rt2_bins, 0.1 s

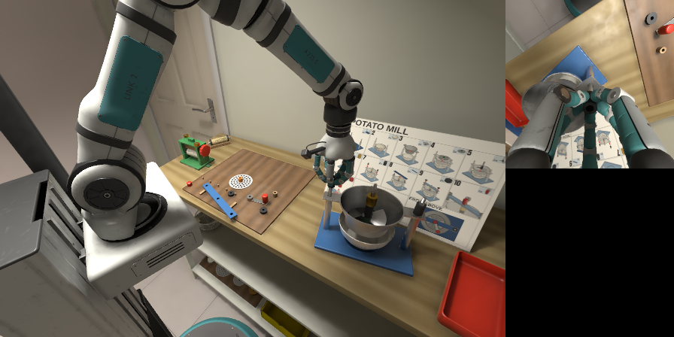R 570 -132 1228, 0 0 -100, 90 43 0, 16, tips 0 -15 146, 15 -5 146, 10 13 146, -9 13 146, -15 -5 146. Base. Camera 96 -456 1650, 44 70 -56, 81 -58 -10

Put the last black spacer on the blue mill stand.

0 128 128 128 128 128 128 254 128 128 128 128 128 128 128 128 128 128 128 128 128 128 128 128 128 128
